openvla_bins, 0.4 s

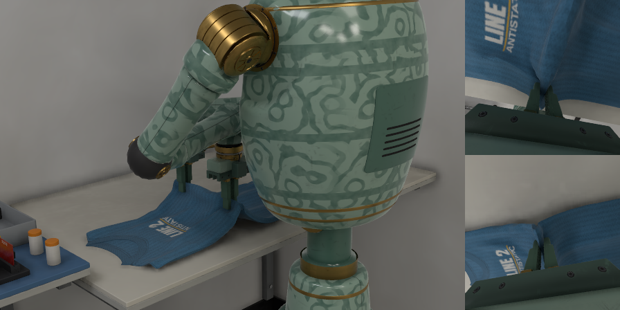R -128 85 1716, 2 96 27, 72 -20 67, 8. L -6 120 1585, 1 96 27, 72 -19 67, 11. Base. Camera 614, -2 -96 -27

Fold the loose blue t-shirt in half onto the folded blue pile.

127 102 120 128 128 128 10 128 102 121 128 128 128 13 128 128 128
